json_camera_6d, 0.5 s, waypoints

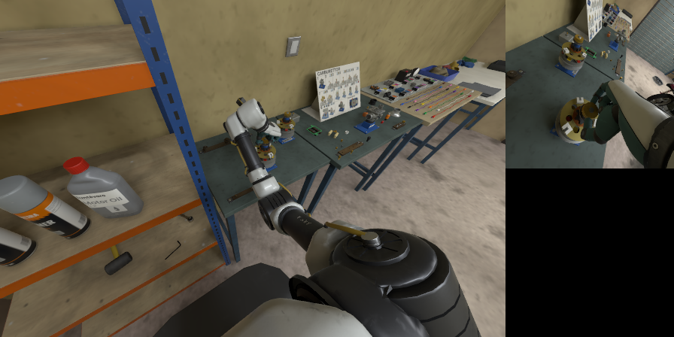R 56 -116 742, -11 57 82, 85 -38 37, 18, tips 15 24 107, 17 69 108, 7 45 63, -10 42 56, -22 42 51. Base. Head -31 46. Camera 611, 1 -68 -73
{"arm": {"position": [0.056, -0.116, 0.742], "rotation": [-0.523, -0.732, 0.438, 0.846, -0.380, 0.375], "gripper": 0.018, "thumb": [0.015, 0.024, 0.107], "index": [0.017, 0.069, 0.108], "middle": [0.007, 0.045, 0.063], "ring": [-0.010, 0.042, 0.056], "little": [-0.022, 0.042, 0.051]}, "base": [0.000, 0.000, 0.000], "head": [-0.549, 0.798]}

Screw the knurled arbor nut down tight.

{"arm": {"position": [0.058, -0.116, 0.743], "rotation": [-0.962, -0.220, 0.161, 0.271, -0.698, 0.663], "gripper": 0.022, "thumb": [0.015, 0.021, 0.107], "index": [0.017, 0.072, 0.108], "middle": [0.007, 0.044, 0.069], "ring": [-0.010, 0.041, 0.061], "little": [-0.022, 0.040, 0.056]}, "base": [0.000, 0.000, 0.000], "head": [-0.548, 0.798]}
